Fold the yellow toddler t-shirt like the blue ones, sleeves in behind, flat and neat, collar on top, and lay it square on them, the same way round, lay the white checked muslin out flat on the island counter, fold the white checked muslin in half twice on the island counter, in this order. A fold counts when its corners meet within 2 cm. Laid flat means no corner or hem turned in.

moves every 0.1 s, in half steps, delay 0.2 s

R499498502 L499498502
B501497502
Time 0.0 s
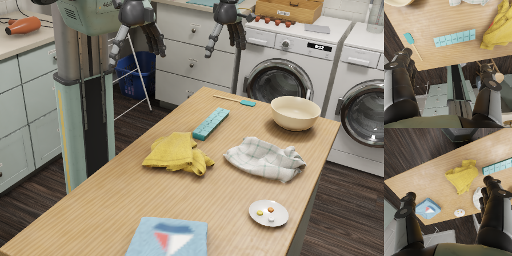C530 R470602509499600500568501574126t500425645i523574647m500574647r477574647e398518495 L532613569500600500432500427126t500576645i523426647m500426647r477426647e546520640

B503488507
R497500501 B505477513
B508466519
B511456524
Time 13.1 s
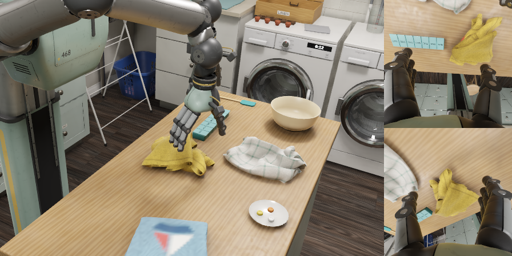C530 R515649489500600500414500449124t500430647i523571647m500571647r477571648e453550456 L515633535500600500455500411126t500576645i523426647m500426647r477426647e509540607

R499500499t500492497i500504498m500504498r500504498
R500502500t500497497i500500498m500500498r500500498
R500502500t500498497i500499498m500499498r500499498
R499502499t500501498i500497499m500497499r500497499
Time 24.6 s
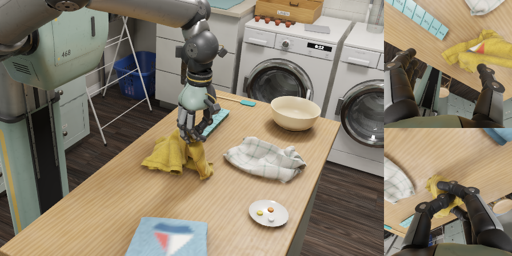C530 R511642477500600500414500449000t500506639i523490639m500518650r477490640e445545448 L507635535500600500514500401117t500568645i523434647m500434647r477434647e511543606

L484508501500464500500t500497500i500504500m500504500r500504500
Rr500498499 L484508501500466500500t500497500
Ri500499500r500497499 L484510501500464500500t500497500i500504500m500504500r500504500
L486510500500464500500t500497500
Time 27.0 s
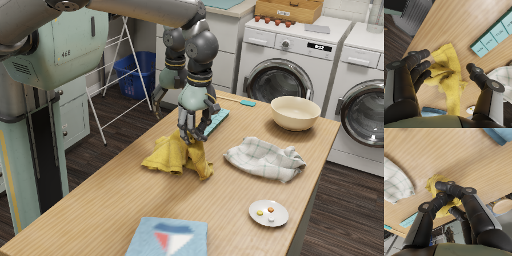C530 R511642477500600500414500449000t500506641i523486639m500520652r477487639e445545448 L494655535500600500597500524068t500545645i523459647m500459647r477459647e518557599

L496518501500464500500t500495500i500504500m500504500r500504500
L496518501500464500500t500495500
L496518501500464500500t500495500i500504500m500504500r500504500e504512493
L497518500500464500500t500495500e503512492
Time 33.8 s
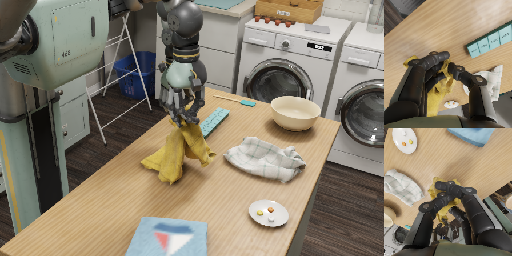C530 R505623468509600496405507470000t500507641i523486639m500520652r477486639e431537441 L499650532509600496589494546001t500506642i523494644m500487646r477493645e515550598

R485466481500514492500e468486489 L507448493502518490500m500508497r500502499e479466501
R486466483500514492500e465476497 L509448492502516490500t500494497e473458501
R486464485499514490500e460474499 L511448495502516490500m500509497e465450500
R483464485499514490500e465482495 L511448495502516490500e467456503
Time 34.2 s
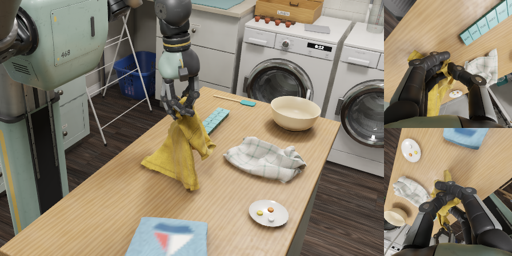C530 R502615463516599496403514481000t500506641i523486639m500520652r477486639e422533438 L501638530516599496593487533001t500506642i523495644m500487647r477494645e510540599

R482464484502514490500e468490489 L510448493502516490500i500501500
R485464481502514490500 L512448492502518490500
R485466481500514492500 L512448492502518490500
R485466484500514492500 L513448493502516490500e469466508
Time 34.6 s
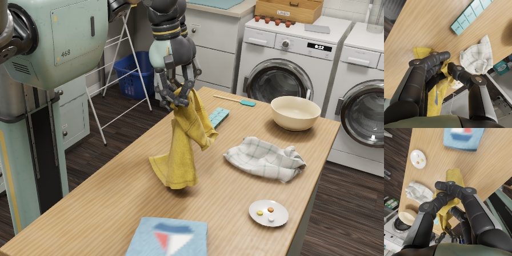C530 R499608460523597494403522492000t500507641i523486639m500520652r477487639e414530436 L504627528522597494596479521001t500506642i523495644m500487647r477494644e503532601

R485464484499514490500 L513446493502516490500e457458507
R484464483499514490500r500498499 L513446493502516490500e463466507
R482462481502514490500 L513446493502518490500e473476509
R482464481502514490500 L514448492500518489500
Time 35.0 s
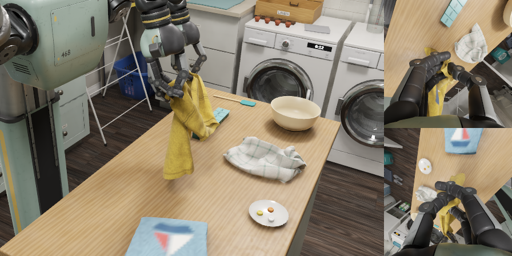C530 R496600455529595491404529502000t500507641i523486639m500520652r477487639e407529434 L507615526529596492596472508001t500506642i523496644m500487647r477494644e495524603

R484466483500514492500 L514448492500516489500
R485464484499514490500 L516446493502516490500
R484462483499514490500 L516446493502516490500
R482462481500514492500 L517444492502518490500
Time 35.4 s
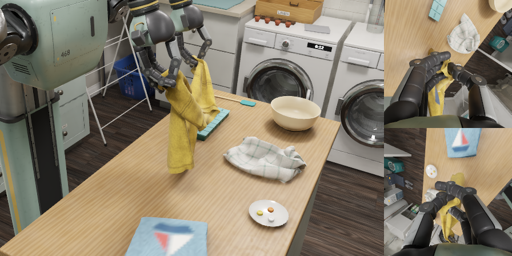C530 R493593451534593488407536512000t500507641i523486639m500520652r477486639e400528432 L511604524534593489593465495001t500506642i523496644m500487647r477494644e491521605

R482462481502514490500 L517444492502518490500e476484506
R482462481500514489500e470496500 L517444492500516489500
R482464481499514490500e470488509 L517446492500516489500
R482462481500514492500e468484513 L519446494502516490500
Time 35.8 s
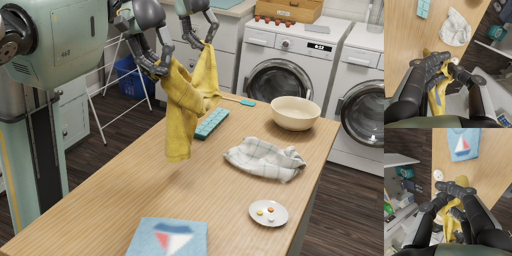C530 R490584446540590485412543522000t500508641i523486639m500520652r477486639e393528432 L515591522540590485589458483001t500506642i523496644m500487647r477494644e485517607

R484460483500514492500e470488509 L520444492502518490500
R484460480499514490500e474494505 L520444492502518490500
R482462478499514490500 L520444492500516489500
R482462481502514490500 L519446491500516489500
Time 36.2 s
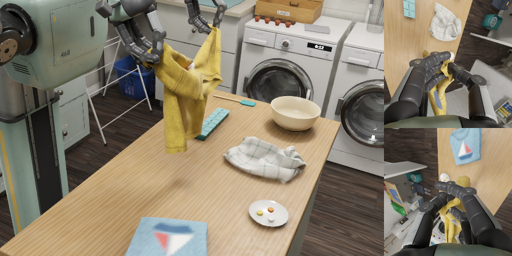C530 R486576441544587480418548531000t500507641i523486639m500520652r477486639e385526434 L520579519544588481583452470001t500506642i523496644m500487647r477494644e481515608

R484464483502514490500 L519446491502516490500
R488476490 L513466496500510494500
hold
R500498503
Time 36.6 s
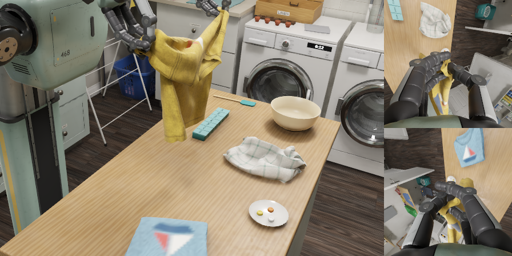C530 R483569437548585477424553538000t500507641i523486639m500520652r477486639e381526433 L524569517547585476576447462001t500506642i523496644m500487647r477494644e479513608

hold
hold
hold
Rm500461483 L496496504
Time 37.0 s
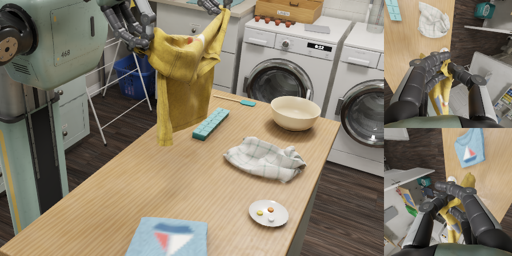C530 R484569437548585477424553538000t500508641i523486639m500521652r477486639e381526433 L524569517547585476576447462001t500506642i523496644m500487647r477494644e479514609

R498498504 L494496505
R500498506
hold
hold
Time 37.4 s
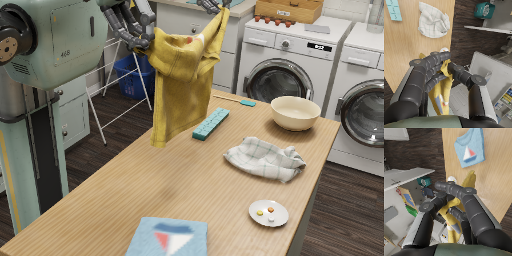C530 R484569437548585477424553538000t500507641i523486639m500520652r477486639e381526434 L524569518547585476576447462001t500506642i523496644m500487647r477494644e479513609

R497498503
hold
hold
hold
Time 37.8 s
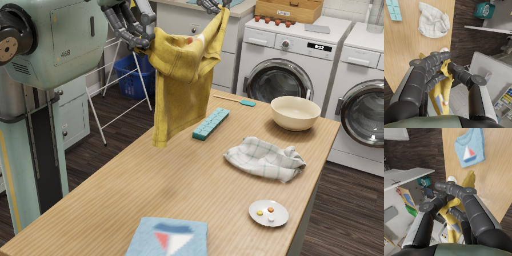C530 R484569437548585477424553538000t500507641i523486639m500520652r477486639e381526434 L524569518547585476576447462001t500506642i523496644m500487647r477494644e479513609

hold
hold
hold
hold
hold
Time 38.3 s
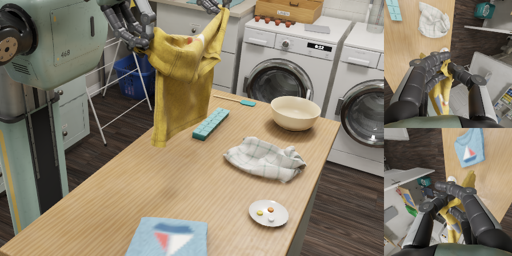C530 R484569437548585477424553538000t500507641i523486639m500520652r477486639e381526434 L524569518547585476576447462001t500506642i523496644m500487647r477494644e479513609

hold
R514518495 L513510493
R530538485499500499500 L527522485
R537548481 L537528481500500497500
R537548481500500497500 L536528480
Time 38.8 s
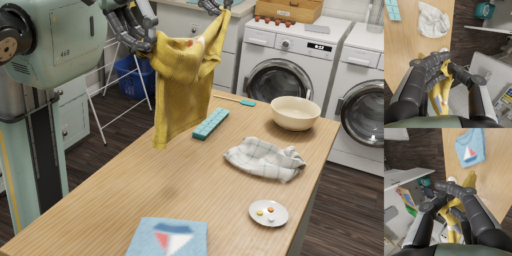C530 R487573436548585476424553538000t500507641i523486639m500520652r477486639e384527432 L527571516547585476576447462001t500506642i523496644m500487647r477494644e481514607

R534546484e523512489 L533526483499500499500
R530542485497500497500 L532522484
R532544487497500497500 L530524485497500497500e516510476
R536546486 L532526484
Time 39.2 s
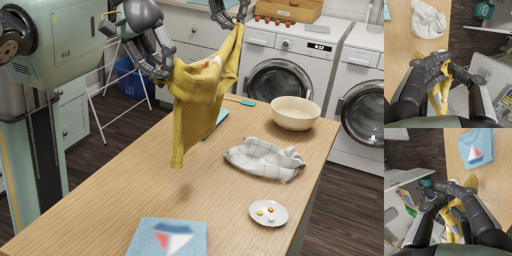C530 R495584431549584476425554538000t500508641i523486639m500520652r477486639e389530429 L535578511548584476575446462001t500506642i523496644m500487647r477494644e486517602

R537546484500500497500 L535526481
R536544483 L536526480499500499500
R535546481 L535526481
R534546484497500497500 L532524484499500496500
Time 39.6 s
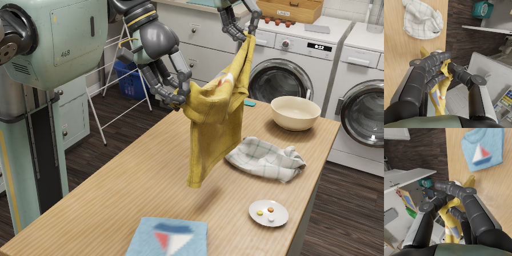C530 R503595427550583476426555538000t500507641i523486639m500520652r477486639e396534427 L543584506549583475575445463001t500506642i523496644m500487647r477494644e489520597

R534544487499500496500 L530524483
R533544485 L533524483
R534544484e536530488 L533526483499500499500
R533540485497500497500e534532487 L532522484
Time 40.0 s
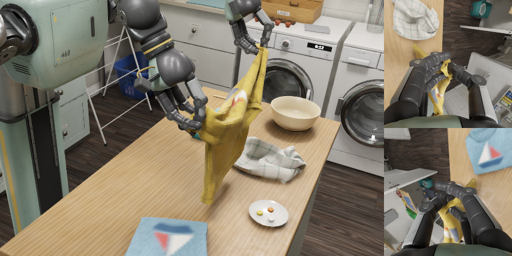C530 R511606423551583475427556538000t500507641i523486639m500520652r477486639e403538425 L550590502550583475574444463001t500506642i523496644m500487647r477494644e494523592

R520526492 L519514491499500499500
hold
hold
hold
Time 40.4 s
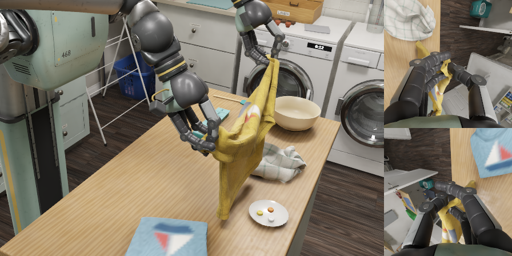C530 R516612420551582474427557537000t500508641i523486639m500521652r477486639e407542423 L555593499551582475574443463001t500506642i523496644m500487647r477494644e496525589

hold
hold
R503500500 L503500500
L503500503
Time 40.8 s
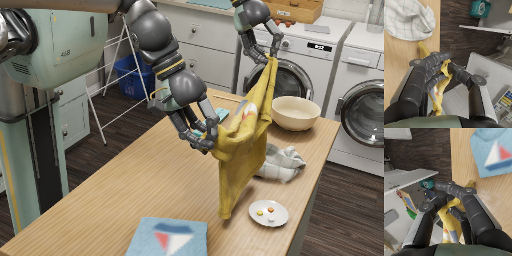C530 R516612421551582474427558537000t500507641i523486639m500520652r477486639e407542423 L555593499551582474573443463001t500506642i523496644m500487647r477494644e496525589

R500498503 L500498503
hold
hold
hold
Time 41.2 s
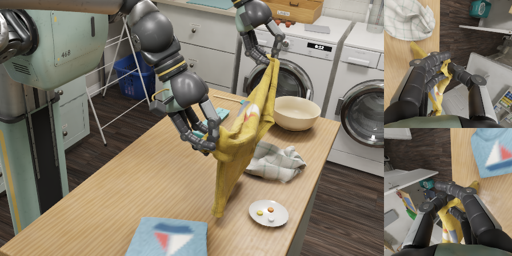C530 R516612421551582474427558537000t500507641i523486639m500520652r477486639e407542423 L555593499551582474573443463001t500506642i523496644m500487647r477494644e496525589

hold
hold
hold
hold
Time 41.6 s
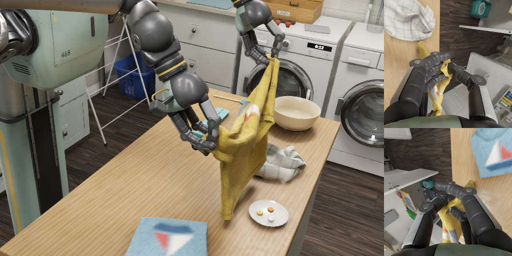C530 R516612420551582474427558537000t500507641i523486639m500520652r477486639e407542423 L556593499551582474573443463001t500506642i523496644m500487647r477494644e496525589

hold
hold
hold
hold
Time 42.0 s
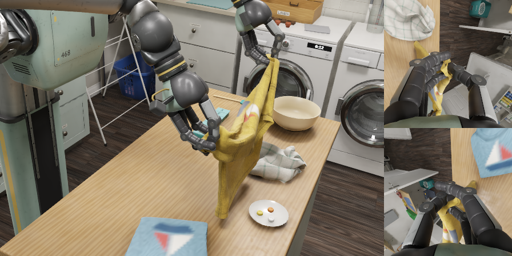C530 R516612421551582474427558537000t500507641i523486639m500520652r477486639e407542423 L555593499551582474573443463001t500506642i523496644m500487647r477494644e496525589

hold
hold
hold
hold
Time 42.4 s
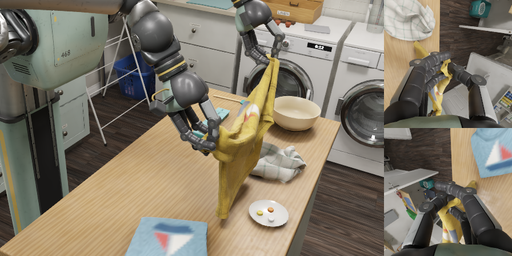C530 R516612420551582474427558537000t500508641i523486639m500520652r477486639e407542423 L555593499551582474573443463001t500506642i523496644m500487647r477494644e496525589

hold
hold
hold
hold
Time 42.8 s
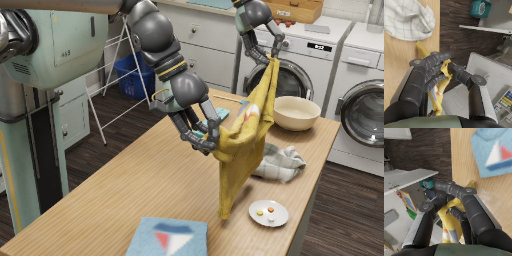C530 R516612420551582474427558537000t500507641i523486639m500520652r477486639e407542423 L555593499551582474573443463001t500506642i523496644m500487647r477494644e496525589

hold
hold
hold
hold
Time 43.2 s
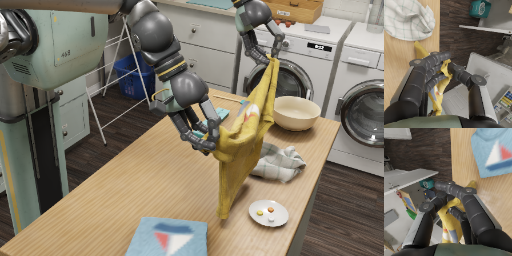C530 R516612420551582474427558537000t500507641i523486639m500520652r477486639e407542423 L555593499551582474573443463001t500506642i523496644m500487647r477494644e496525589

hold
hold
hold
hold
R496514501 L496514501
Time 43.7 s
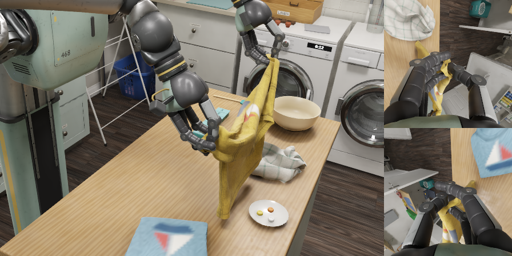C530 R516612420551582474427558537000t500508641i523486639m500520652r477486639e407542423 L555593499551582474573443463001t500506642i523496644m500487647r477494644e496525589

R492532500 L493532501
R492540500e503530483 L490540501e509510495
R490538501e503536480 L490538501
R487536501 L489536502
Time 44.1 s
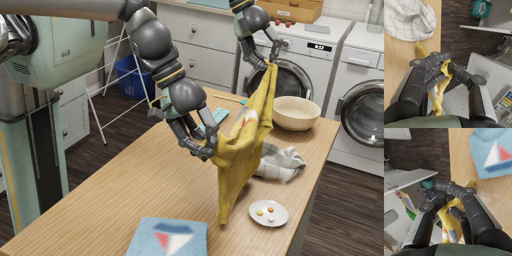C530 R515618420551582474427558537000t500507641i523486639m500520652r477486639e407546421 L554599498551582474573443463001t500506642i523496644m500487647r477494644e497527588

R486536502 L484538504
R483536505501500501500 L481538506501500501500
R477540508503500503500 L480540508
R470544512503500503500 L476540509501500504500
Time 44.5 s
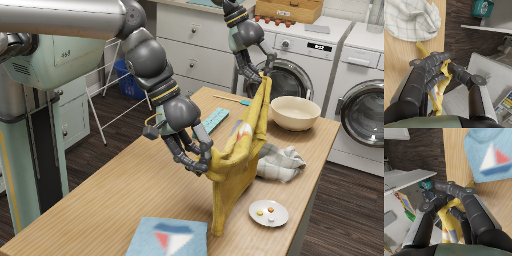C530 R512626420551582474427557537000t500507641i523486639m500520652r477486639e406551418 L552608499551582475574443463001t500506642i523496644m500487647r477494644e499529588

R463546516501500504500 L468542513501500504500
R457544521501500504500 L463542519501500504500
R451546524501500504500 L460542521501500504500
R445548529503500506500 L454542524503500506500e506504503
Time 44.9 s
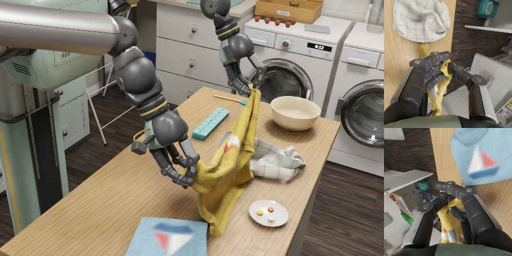C530 R505637423549584476425554538000t500507641i523486639m500520652r477486639e403555415 L545617501549584476575446462001t500506642i523496644m500487647r477494644e502531588

R441548531e484536483 L451542527
R441548531501500504500 L450542528501500504500
R440548532503500506500 L447544528503500506500
R438548533 L444544531
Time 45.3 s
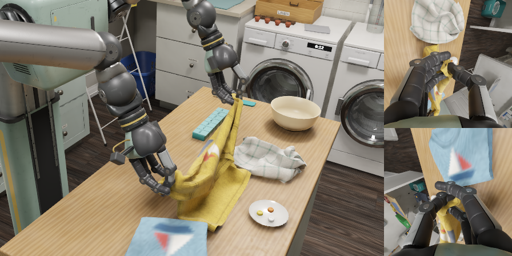C530 R492648430546586477424551539000t500507641i523486639m500520652r477486639e399562411 L535627506546586477577449462001t500506642i523496644m500487647r477494644e503532590

R439546535503500503500 L445542532501500504500
R439544535504500504500e485532490 L442542532503500506500e504506496
R442540532503500506500e488534490 L442542532e503506489
R445536529501500504500 L444542531501500504500e505508487
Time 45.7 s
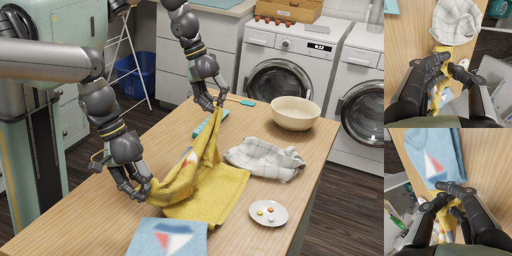C530 R479658437543588479422548540000t500508641i523486639m500520652r477486639e395568409 L523637513543588479579452461001t500506642i523496644m500487647r477494644e504534590

R450532528501500504500 L445542529503500506500
R455528525501500504500 L447540531
R464524520501500504500 L450538531501502504500t500494498
R471518516501500504500 L452538528503500506500
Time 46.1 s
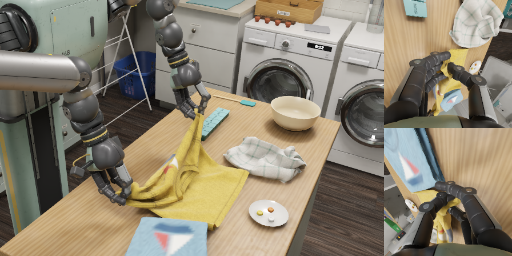C530 R468666443540589480421545541000t500507641i523486639m500520652r477486639e393573408 L511647519540589480580455460001t500506642i523496644m500487647r477494644e505536586

R477514513501500504500 L455536525503500506500
R484510509503500506500 L458534523503500506500t500493497r500502500
R489506505 L460534521504500507500i500501500
R491504505501500504500 L461534523504500507500m500510497e505514476
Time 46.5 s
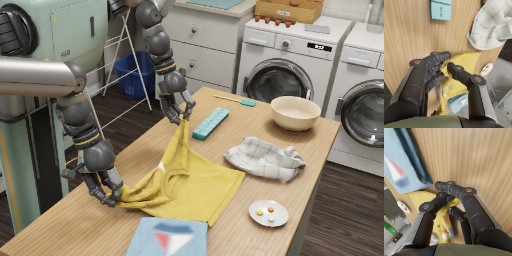C530 R463669446537591481419542541000t500507641i523486639m500520652r477486639e393574407 L501655524537591481581459459001t500505642i523496644m500487647r477494644e507539581

R490504507501500504500 L461532523505500509500
R491504505503500503500 L464530520504500510500r500502499
R491502505503500503500 L464532520503500509500
R493502504501500504500 L465530522504500507500t500493497
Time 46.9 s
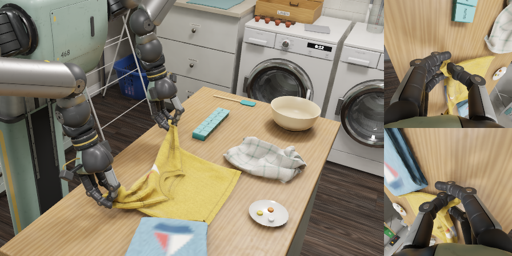C530 R461671446535592483418539542000t500508641i523486639m500521652r477486639e392575407 L493663529531594485584466458001t500505642i523497644m500487647r477495645e508543576

R496500504501500504500 L467528520504500507500
R497500503501500504500 L467528520503500509500
R498498504501500504500 L467526520503500509500i500501500
R500498503 L480516514503500506500
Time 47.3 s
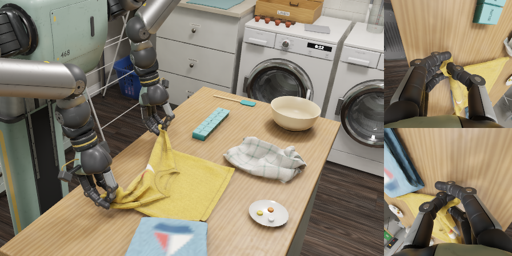C530 R460672446532593484417536542000t500507641i523486639m500520652r477486639e393575407 L485669533525596487586472457001t500505642i523497644m500487648r477495644e510548572

Lm500511496
Lt500493497
R497498503 L499498501r500502500
hold
hold
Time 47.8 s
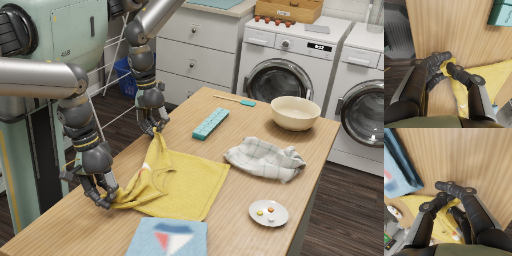C530 R460672446531594485416534542000t500508641i523486639m500520652r477486639e393574407 L483672534523597489586475457001t500505643i523498644m500487648r477495644e510550571

L498498504m500512496r500502499
R497498503
hold
Li500501500
hold
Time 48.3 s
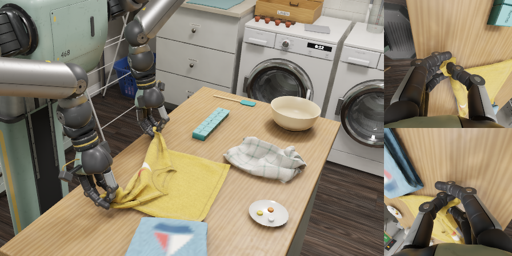C530 R459672447531594485416534542000t500507641i523486639m500520652r477486639e393574407 L482671534523597489586475457000t500505643i523498644m500487648r477496645e510550571

hold
R500498503503500503500t500518486i500502500m500466485r500501500 Li500499500m500511496r500501500
R500498503503500506500t500508495i500507504m500471489r500507504 L498500504503500503500t500499499i500496501m500508497r500498501e500498506
R499498501503500506500t500493502i500516507m500482493r500516507 L498502504503500506500t500507502i500490502m500502499r500492502e502498511
R499498501503500506500t500489504i500514507m500482494r500514507 L500502503501500504500i500493502m500503499r500494502e507502513
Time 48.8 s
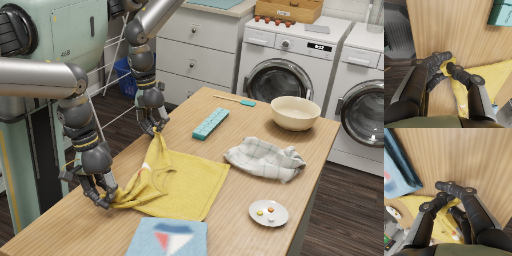C530 R459672447529595486416532543000t500507641i523489639m500520652r477488640e393574408 L482672534522597489587476456001t500505643i523497645m500487648r477496645e510549571

R500498503504500507500t500485504i500513505m500484494r500516505 L500500503501500504500t500510502i500492501m500500499r500493501
R500498503504500507500t500490502i500504502m500481493r500510503 L498500504501500504500t500505501i500497500m500501499r500498500
R499498501503500506500t500491499i500505501m500485492r500507501 L500500503501500504500t500505500i500495500m500497499r500495500
R500498500503500506500t500497498i500500501m500485493r500499500 L500500503503500506500t500501500i500498500m500498500r500498500
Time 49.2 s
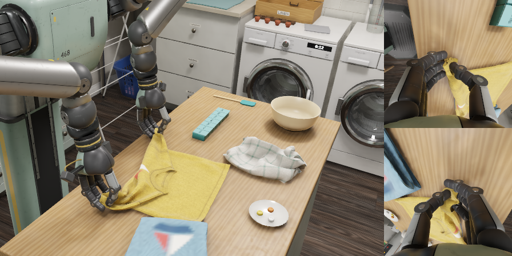C530 R459672447524596489414526544000t500493646i523504646m500511649r477506647e394574408 L482672535518598491588479456008t500514645i523488646m500488647r477489646e511550574

R501498501504500507500t500496497i500503500m500490493r500500499 L500500503503500506500t500504500i500496500m500495500r500495500
R500498503503500509500t500497498i500504500m500493495r500502500 L500502503501500504500t500502500i500498500m500498500r500498500
R499500501501500507500t500495499i500508500m500499496r500506500 L501502504503500503500t500505500i500495500m500495500r500495500
R499500501503500506500i500506500m500501497r500505500e513492505 L500500506503500503500t500502500i500498500m500498500r500498500
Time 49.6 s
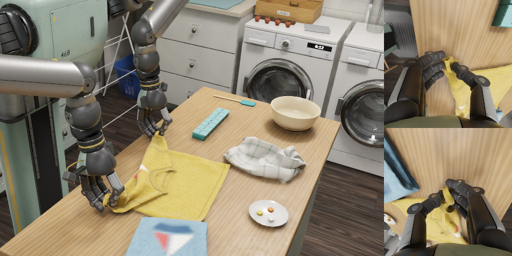C530 R459672446519598491413521544001t500486644i523506647m500505645r477507647e396573408 L483672535515599492588483456014t500517645i523485646m500485646r477485646e512551576

R499498501504500507500t500494500i500507500m500507499r500507500 L498500504503500506500t500505500i500496500m500495500r500496500
R500498500504500507500t500497501i500505500m500509502 Lt500502500i500499500m500498500r500499500
R500498503504500507500t500496501i500507500m500513504r500507500 L501500504501500504500t500505500i500495500m500495500r500496500
R500498503503500506500t500498502 L500500503503500506500t500502500i500498500m500499500r500498500
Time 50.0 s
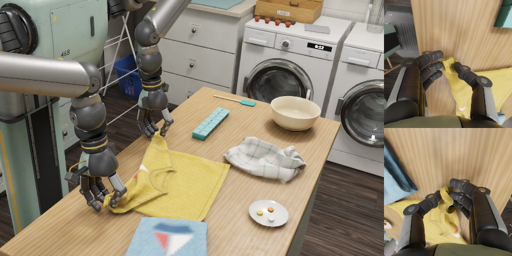C530 R459672446514599494412515545011t500481644i523514647m500509643r477514647e398571409 L483673535512599494589487456022t500521645i523481646m500481646r477481647e513551578

R499498501503500506500t500496501i500507500m500509502r500507500 L500502503t500505500i500495500m500496500r500495500
R499500501503500506500t500493501i500508500m500509501r500508500 L498500504501500504500t500507500i500493500m500493500r500493500
R499498501501500504500t500490500i500510500m500511501r500510500 Lt500510500i500490500m500490500r500490500
R499498501t500490500i500510500m500511500r500510500 Lm500492500r500492500
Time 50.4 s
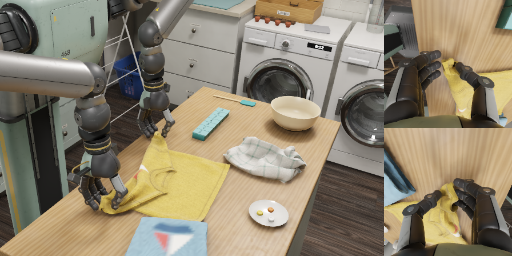C530 R459672446509600496411510545027t500477645i523522647m500521646r477522647e399571409 L483673535508600496589491455031t500525645i523476646m500476646r477476647e514552580

L499500501m500495500
Lt500503500
hold
hold
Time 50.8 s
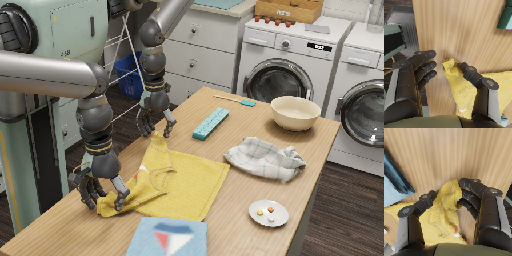C530 R459672446508600496411509545047t500467645i523531647m500532646r477531647e400571409 L483673535508600496589491455047t500533645i523469646m500468647r477469647e514552580

hold
R496480498501500501500 L500482506503500503500
R492464494503500506500 L503466509503500506500
R492460494504500507500 L503462509503500506500
R495464494503500509500 L503466506504500507500
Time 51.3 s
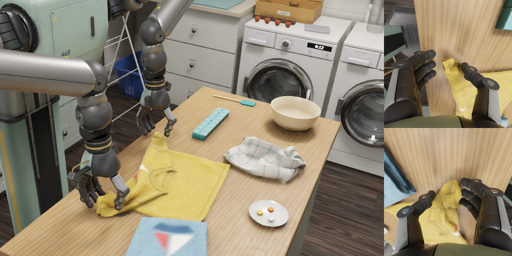C530 R458669445506600498411507545048t500467645i523532647m500532646r477532647e398570409 L483670536506600497589494455047t500533645i523468646m500468647r477468647e514550583

R500470497501500507500 L500472503504500507500
R503476500503502506500 L501476501503498506500
R504480502503508503500 L503480497501488504500e493488510
R507484504501514501500 L500484492501478501500
